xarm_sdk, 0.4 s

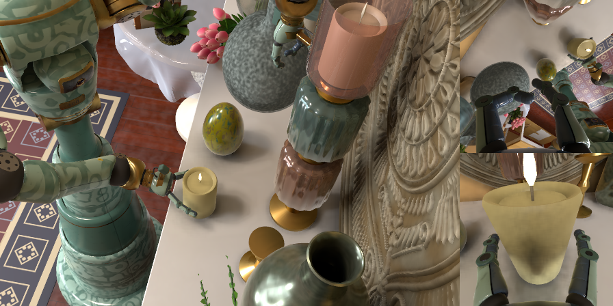R 406 119 50, 70 69 -19, 70 -72 0, 83, tips 0 -50 96, 0 49 97. L 395 301 315, 0 0 -100, 0 -100 0, 0, tips 0 0 97, 0 -7 72. Camera 820 -163 902, -44 38 -81, 58 81 6
right.set_servo_cartesian([405.7, 118.5, 49.6, -179.0, -79.2, 43.2])
right.set_gripper_position(850)
right.move_thumb(0.0, -49.5, 96.4)
right.move_index(0.0, 49.1, 96.8)
left.set_servo_cartesian([394.8, 300.7, 315.3, 179.9, 0.1, 0.1])
left.set_gripper_position(0)
left.move_thumb(0.0, -0.1, 96.9)
left.move_index(0.0, -7.2, 71.6)

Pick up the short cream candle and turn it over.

right.set_servo_cartesian([406.0, 120.0, 49.7, -178.9, -79.2, 43.2])
right.set_gripper_position(788)
right.move_thumb(0.0, -43.5, 96.6)
right.move_index(0.0, 44.1, 96.8)
left.set_servo_cartesian([395.0, 300.9, 315.2, 179.9, 0.1, 0.1])
left.move_index(0.0, -7.1, 71.4)
